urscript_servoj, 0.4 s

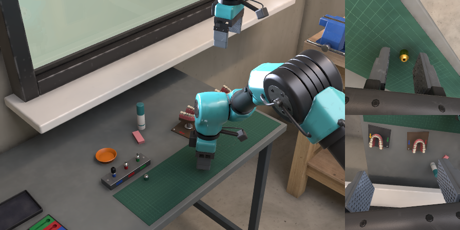R joints -7 32 75 -20 76 13, 678 -306 334, 0 0 -100, 0 100 0, 94. L joints -31 62 88 -30 43 75, 648 -100 32, 5 2 -100, -35 94 0, 36. Camera 280 785 905, 38 -71 -60, -89 -46 -1
servoj([-0.1274, 0.5543, 1.3169, -0.3577, 1.3320, 0.2238]) # right
rq_move(0) # right
servoj([-0.5404, 1.0761, 1.5371, -0.5191, 0.7480, 1.3139]) # left
rq_move(156) # left

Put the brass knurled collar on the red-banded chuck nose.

servoj([-0.5304, 1.0952, 1.5502, -0.5483, 0.7119, 1.3381]) # left
